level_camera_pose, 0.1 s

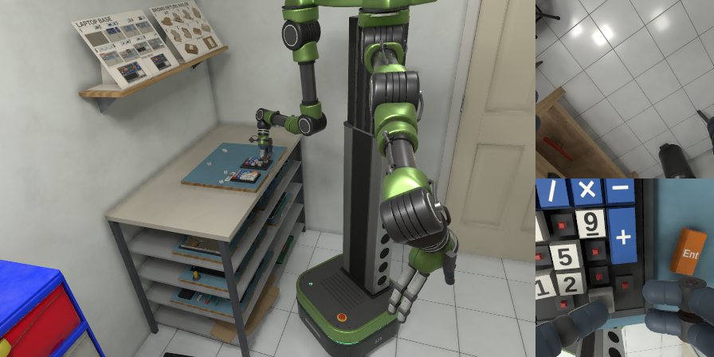R -88 861 1730, 4 99 13, 32 -13 94, 23, tips 0 -20 127, 12 21 131, -12 21 131. L 255 572 494, 0 100 1, 87 0 49, 126, tips 0 75 145, 12 -74 147, -12 -74 147. Base. Camera 906, -5 49 87, 100 10 0
R478715682504599513532487594023t500500500i500500500m500500500 L564643373500600501587500549126t500500500i500500500m500500500 B500500500

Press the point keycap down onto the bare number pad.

R478719683505599513532486594027t500497503i500501500 L564644373
